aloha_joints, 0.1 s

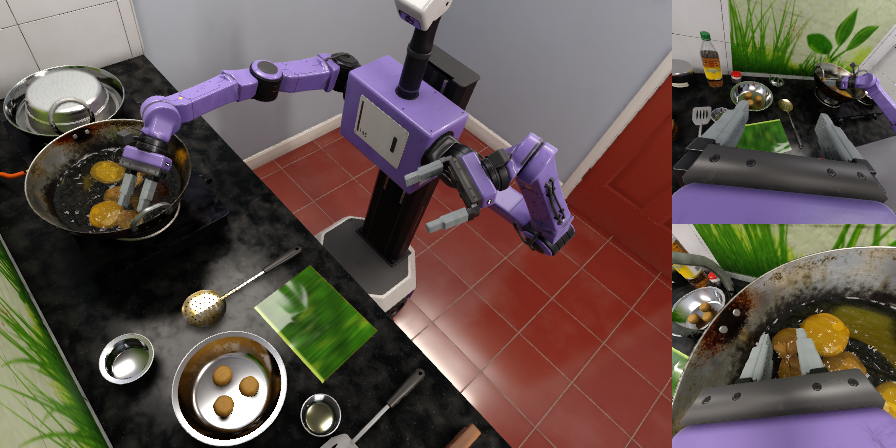R joints 103 10 84 25 105 56 -40, 821 -112 199, 69 47 -56, 56 -83 0, 35. L joints 152 87 86 108 83 89 -12, 443 364 419, 85 -38 -38, -36 -92 11, 94. Torso joints 671. Camera 954 605 1033, -45 -39 -80, -75 65 12
[2.648, 1.516, 1.497, 1.879, 1.441, 1.553, -0.210, 1.00, 1.804, 0.172, 1.469, 0.433, 1.838, 0.976, -0.705, 0.37, 0.671]

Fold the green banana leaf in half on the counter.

[2.649, 1.516, 1.497, 1.880, 1.441, 1.553, -0.210, 1.00, 1.824, 0.206, 1.460, 0.489, 1.829, 0.976, -0.673, 0.37, 0.671]
